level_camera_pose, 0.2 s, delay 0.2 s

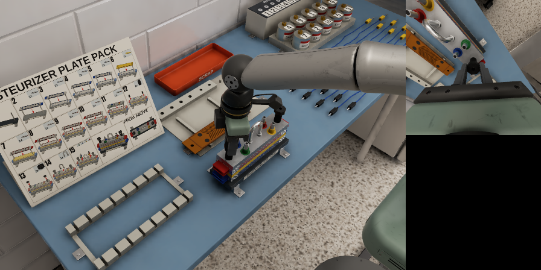R 96 710 626, 0 100 0, 13 0 -99, 29. Base. Camera 1724, 3 73 68, 100 -4 0
R524677406500600500513500401029 B500500500

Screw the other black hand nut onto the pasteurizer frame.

R524678406500600500544500410043
